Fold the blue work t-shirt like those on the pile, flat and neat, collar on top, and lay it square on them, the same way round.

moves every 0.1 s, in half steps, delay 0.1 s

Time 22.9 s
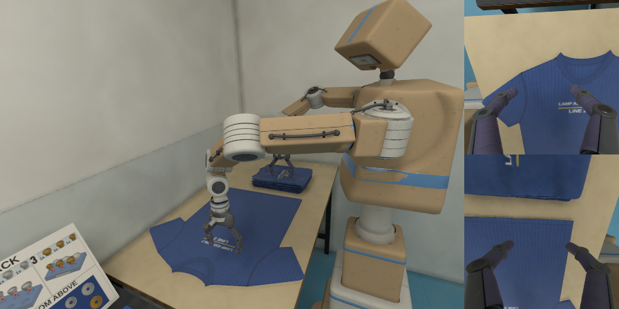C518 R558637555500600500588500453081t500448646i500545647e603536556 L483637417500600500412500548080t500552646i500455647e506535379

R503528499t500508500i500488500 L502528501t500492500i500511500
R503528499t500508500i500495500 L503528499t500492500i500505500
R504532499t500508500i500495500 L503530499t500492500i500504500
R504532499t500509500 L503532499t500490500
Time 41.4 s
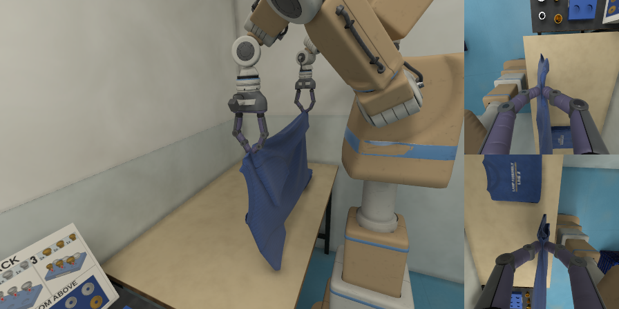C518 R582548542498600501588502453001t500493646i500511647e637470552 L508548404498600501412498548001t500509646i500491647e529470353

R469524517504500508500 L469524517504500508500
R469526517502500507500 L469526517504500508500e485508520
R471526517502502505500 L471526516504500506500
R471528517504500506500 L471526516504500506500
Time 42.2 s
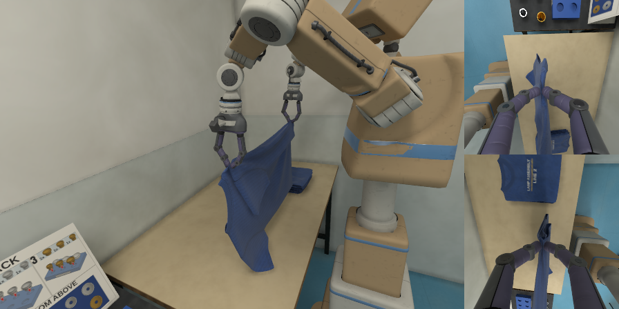C518 R567561551490599506588512453001t500493646i500510647e626478555 L493561412490599506413488547001t500509646i500491647e521477360

R471528516504500508500 L471528516504500508500e478526520
R471528516504500508500e474528508 L471528516504500508500e478532516
R471528516504500508500e475534511 L471528516504500508500e480530516
R471528516504500508500e477530507 L471528516504500508500e483526518
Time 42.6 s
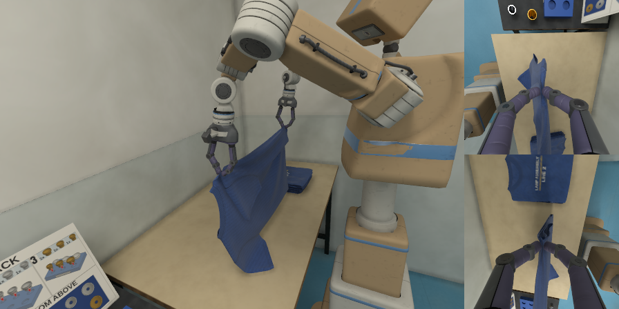C518 R561567554486599508587516453001t500493646i500510647e623482556 L487567415486599508413484547001t500509646i500491647e517482362

R469528517504500508500e476526502 L469528517504500508500e481530517
R471526517504500508500e475530504 L469524515504500508500e482534515
R469524517506500508500e477532505 L469524515504500508500
R469524517506500508500e478532503 L469524517504500508500i500533479
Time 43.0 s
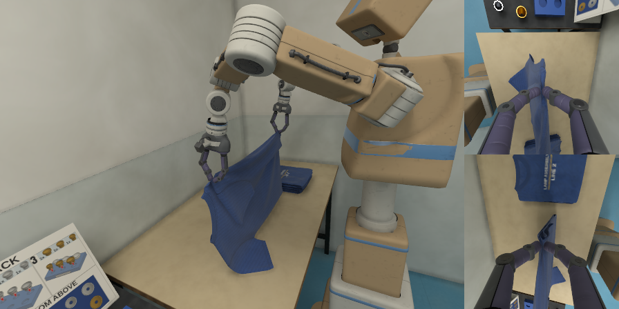C518 R553575558480598510586522454001t500493646i500510646e617490558 L478574420481598510414478546001t500509646i500491647e513489365

R469522517504500508500e477528500 L468522519505500510500
R468522519503500510500e477524499 L469522517505500510500
R466520518505500510500e478520497 L467520516506500508500
R466520518507500511500e477520494 L466520518506500508500
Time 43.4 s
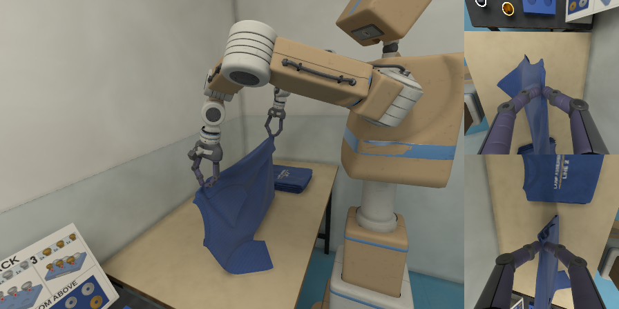C518 R546580562476596513585527455001t500493646i500510646e614494558 L471580424475596513416472546001t500509646i500491647e511492368

R468520519505500510500 L466520518505500510500
R469522517506500508500 L467522516505500510500
R469524517506500508500 L469522517505500510500
R469526517505500510500 L469526517505500510500
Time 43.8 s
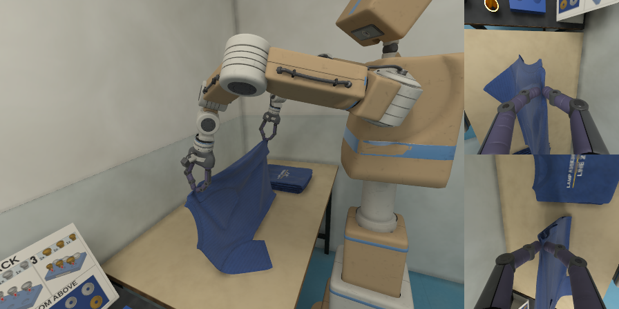C518 R538585566470594516583534456001t500492646i500510646e610498557 L463585428470594516417466545001t500509646i500491647e509497372

R471524517505500510500 L469526517506498508500
R471524516506500508500 L471524517506500508500
R474524514504502508500 L473524516504500508500e493540521
R476524513504500508500 L475522512504500508500
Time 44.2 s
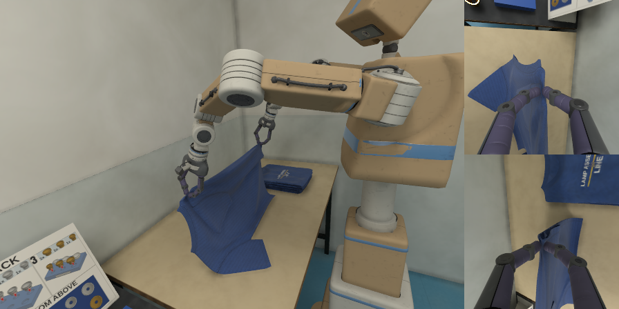C518 R530591570464591520581541457001t500492646i500510646e606504556 L456591432464591519420459543001t500509646i500491647e508503376

R476522513504500508500 L478522509504500508500
R480520510504500508500e483540494 L482520511504500508500
R484518509502500505500e487534494 L484518509
R488516511502500505500 L485516507502500505500
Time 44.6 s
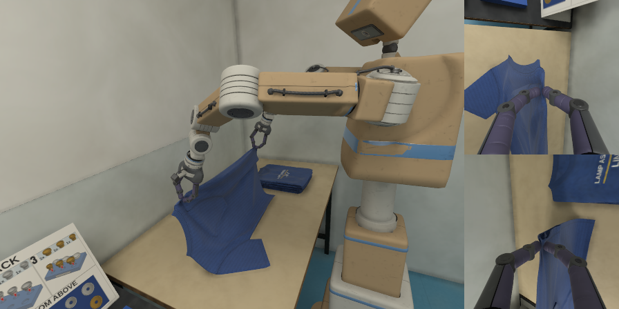C518 R524597573460589522578546458001t500492646i500510646e603510555 L450597435460589522422454542001t500509646i500491647e507509379

R489514507502500505500 L487514506502500505500
R490512503 L490512505502500505500
R492510504501500503500 L492508504e499526508
R495508502503500503500 L495508502501500503500
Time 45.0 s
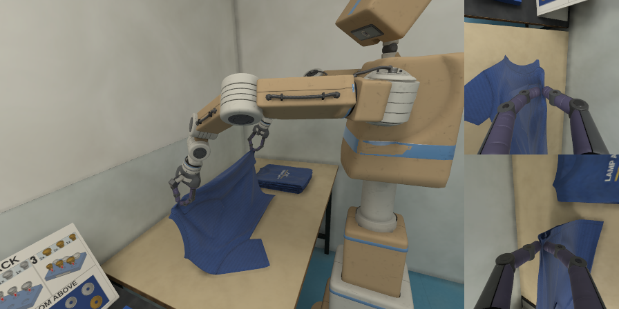C518 R521601575458588523577548459001t500492646i500510646e601514554 L446601437457587523423452542001t500509646i500491647e507513381

R497504501 L497506501
R499502502 L499502502501500503500
R502500501499500502500
hold
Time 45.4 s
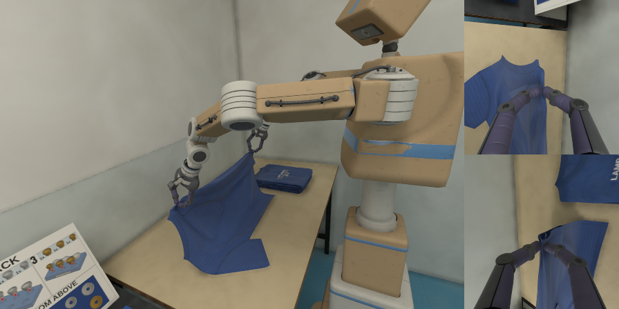C518 R519603576457587524577549459001t500492646i500510646e599516553 L445603438456587524424450541001t500509646i500491647e507516382

hold
hold
hold
R503498499 L506498496
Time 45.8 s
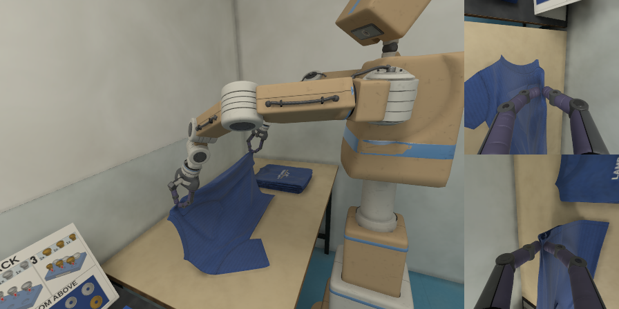C518 R519603576456587523576550459001t500492646i500510646e600516553 L445603438456587524424450541001t500509646i500491647e507516382

R505500498 L508502494
R506504496 L513506494500498500500
R508508496502498501500 L518508491
R510510497 L520508490503498499500
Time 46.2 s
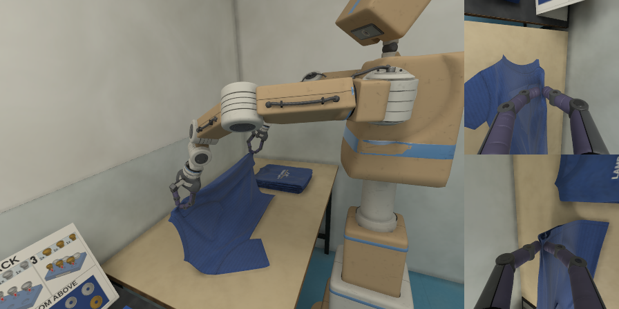C518 R519604576456587523577550459001t500492646i500510646e600517553 L446604437456587523423450541001t500509646i500491647e507517381

R512512496503498499500 L523510489503498499500
R513514494 L524514485
R516514491500498500500 L529516483501498498500
R518514491500496500500 L532516481503496499500
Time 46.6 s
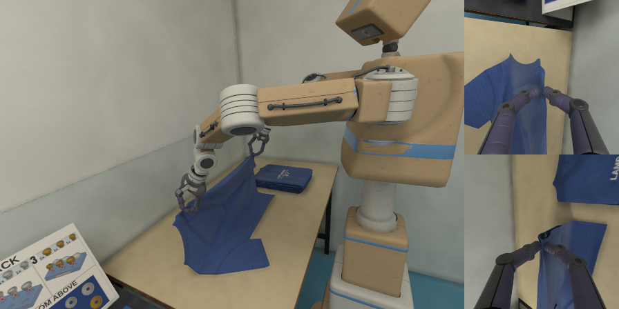C518 R521608575456587524578550461001t500492646i500510646e601519554 L451608434456587524422450539001t500509646i500491647e506518376

R520514490 L533514484
R525516488502498501500e511522510 L533514484500498500500
R528514486e515520512 L531514483
R529514484e512512508 L531514483
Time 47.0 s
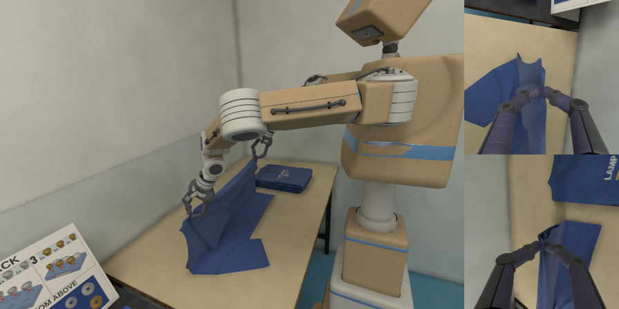C518 R525612573456587524578550463001t500492646i500510646e604521556 L457612431456587524422450537001t500509646i500491647e506520372

R529514484500500500500e509506505 L531514483
R533518484e514512509 L529518483
R531516485 L529518484
R529518484 L529518484
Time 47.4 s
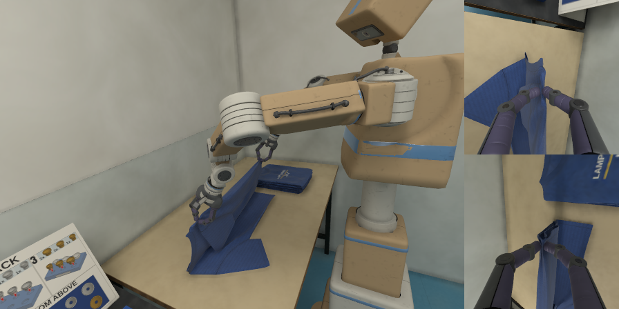C518 R531616570456587524578550463001t500492646i500510646e608522559 L463616428456587524422450537001t500509646i500491647e507521368

R528518486 L528516486
R528520486 L528520486
R528520486 L528520486e503512499
R528522486 L529522484e502508501
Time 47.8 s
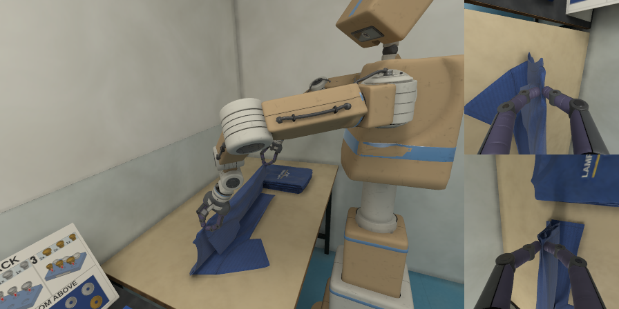C518 R537620567456587524578550463001t500492646i500510646e611525561 L469620425456587524422450537001t500509646i500491647e507524365

R526522486 L526522486e501510496
R525522488 L524522487
R520516490 L520518490
R518514491 L518514491
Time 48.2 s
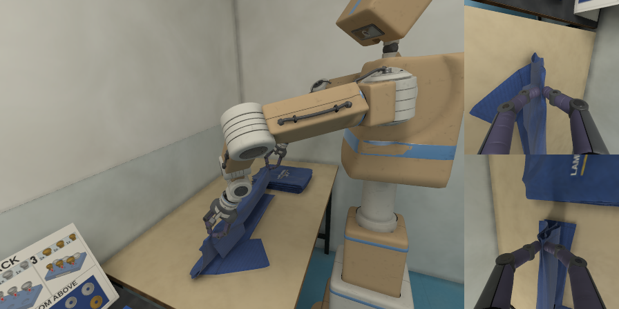C518 R542626564456587524578550463001t500492646i500510646e613528561 L475626422456587524422450537001t500509646i500491647e508527363

R515512493 L515510493e504518495
R512508496 L510506495e504520493
R510504497 L508504494e503514497
Le503510499
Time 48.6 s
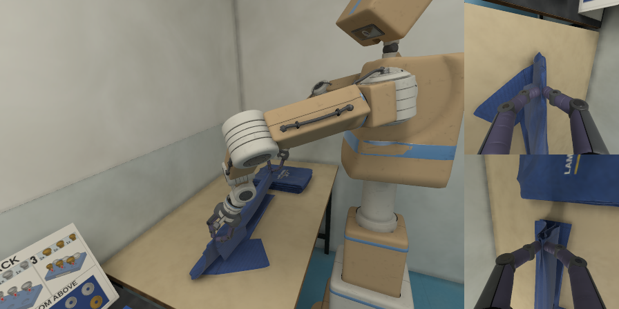C518 R544629563456587524578550463001t500492646i500510646e614529562 L476629421456587523422450537001t500509646i500491647e508530362

hold
L501498498
hold
hold
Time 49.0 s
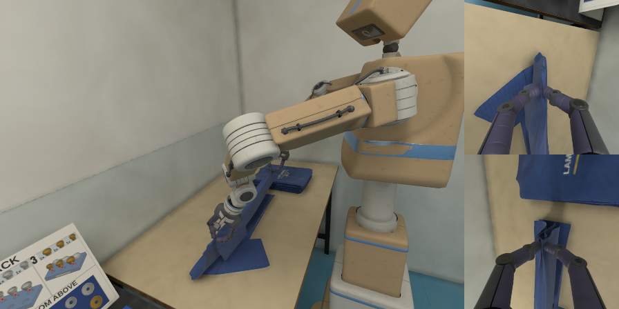C518 R545629563456587524578550463001t500492646i500510646e614529562 L477629421456587524422450537001t500509646i500491647e509531361

hold
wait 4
R503500497 L505500498
R506504496 L507504498
R510508495 L508508496
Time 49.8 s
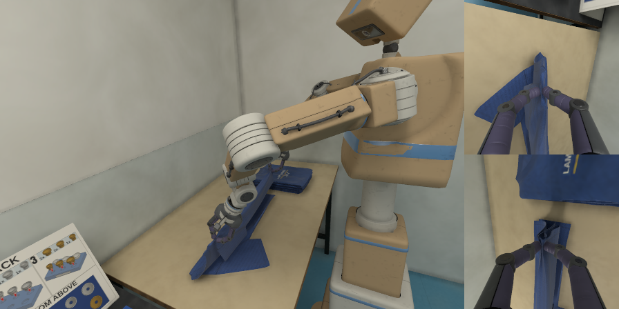C518 R545629563456587524578550463001t500492646i500510646e614529562 L477629421456587524422450537001t500509646i500491647e509531361

R512512496 L511510493
R513514494 L513514492
R515516493e505524498 L515518493
R518522489e516528501 L518522491
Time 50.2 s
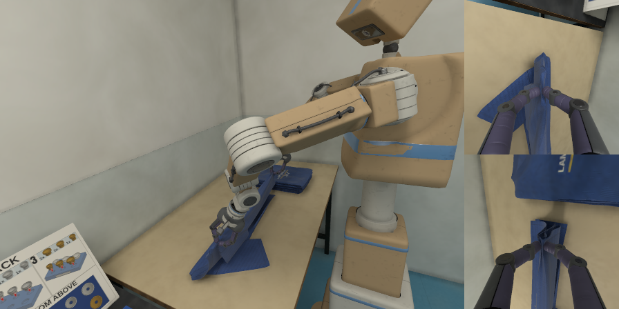C518 R547633561456587524578550463001t500492646i500510646e616533562 L479633420456587524422450537001t500509646i500491647e509534360

R523524489 L523524489502500501500
R523526489501500503500 L524524487
R525526488 L524526485501500503500
R528526486 L526526486e511530491
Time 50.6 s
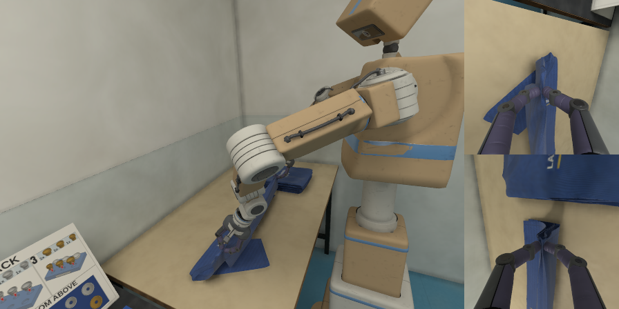C518 R551639559455586524578551463001t500492646i500510646e618537562 L483639417456586524422450537001t500509646i500491647e510537359

R526524486501500503500 L526526486e512530489
R526524486e516526497 L526524486501500503500e511524493
R529524484501500503500e524530498 L529524484
R531522485501500504500 L531522485503500503500e512524489
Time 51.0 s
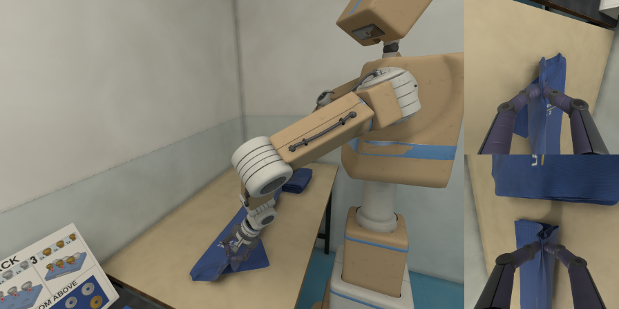C518 R557645556454585525577552463001t500492646i500510646e622543561 L489645414454586524423448537001t500509646i500491646e513543356

R532522486502500505500 L532522486503500503500e516530484
R531522485 L531522483502500505500e515526486
R529522484501500503500e516524495 L529522483e513524494
R529522484501498504500e523528493 L529522484501500503500e515526493
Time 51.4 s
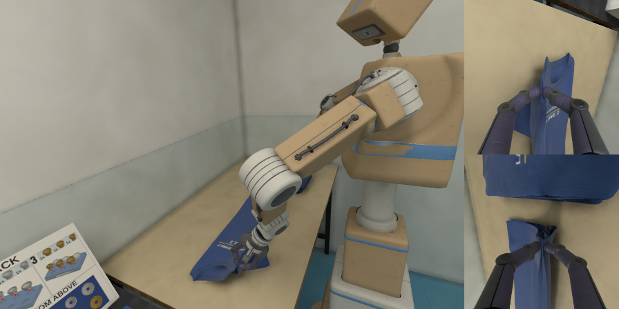C518 R563650553453584526576554464001t500492646i500510646e625546561 L495650411452584526424446536001t500509646i500491646e516547354

R531522485502498505500e520526492 L529522484503500503500e520530490
R531524485e512526489 L529524484502500505500e520530492
R529524483501500503500e516528491 L529524483e521530495
R529524484501500503500e520530490 L529522484501500503500e522530491
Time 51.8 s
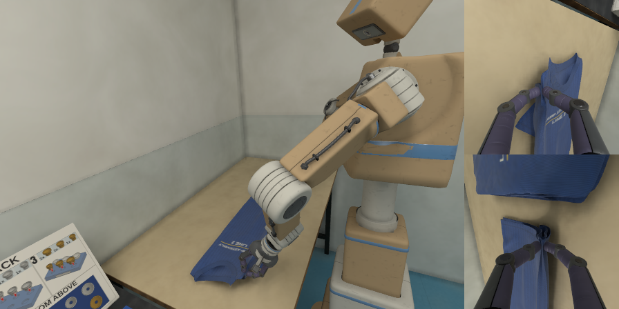C518 R569656550451583526575556465001t500492646i500510646e629552560 L501656408451583527425444535001t500509646i500491646e520553352

R528522486501500503500 L529520484e519526494
R531520485 L529520484e522526493
R529516484e514520490 L528518486e522524491
R526514486e518520489 L526514486
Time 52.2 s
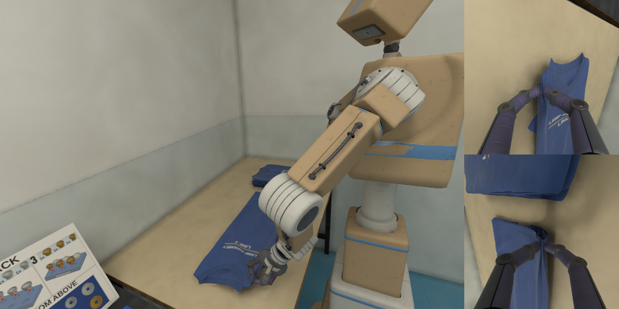C518 R575661546450582527575557465001t500492646i500510646e634558557 L508661405450582527425443535001t500509646i500491646e526560349

R523512489e516518491 L524512487
R518508491 L518508489
R515506493 L515506493
R513504492 L513504494
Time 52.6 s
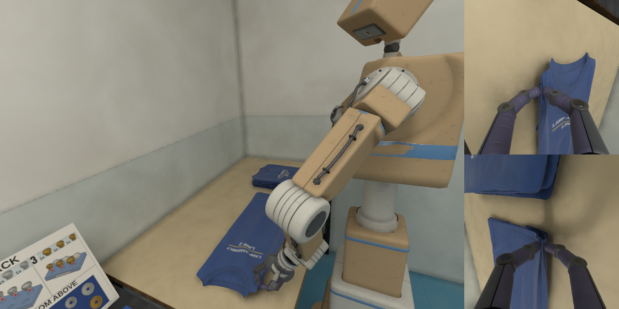C518 R579664545450582527575557465001t500492646i500510646e636560556 L511664403450582527426443535001t500509646i500491646e527562349

R510502495 L510502495
hold
R503498499
hold
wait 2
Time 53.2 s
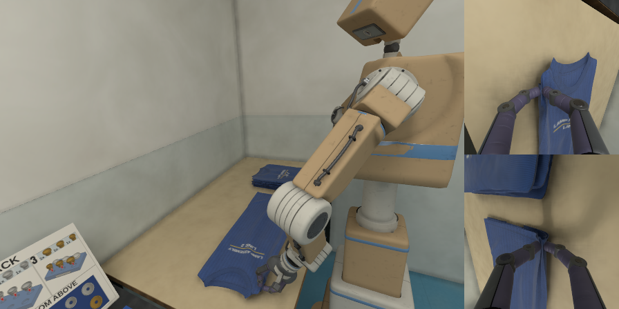C518 R581665544450582527575557465001t500492646i500510646e637561555 L513665402450582527426443535001t500509646i500491646e528563349

hold
R500496500 L501498498
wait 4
R503498499 L503498499
R505500498 L503498497
R508500496 L506500496
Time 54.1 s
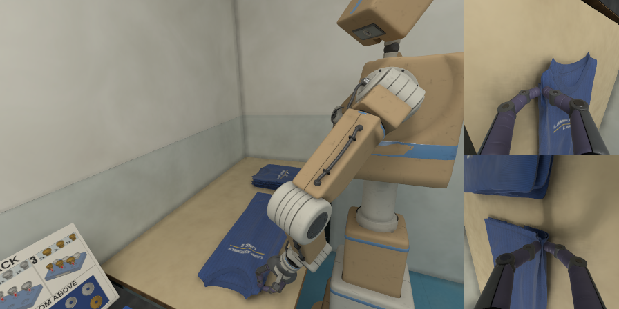C518 R581665544450582527575557465001t500492646i500510646e637561555 L513665402450582527426443535001t500509646i500491646e528563349

R508500496 L508502494e508508494
R510502497 L510502495e511510491
R512504496 L511502493e511508491
R510502495 L509502492
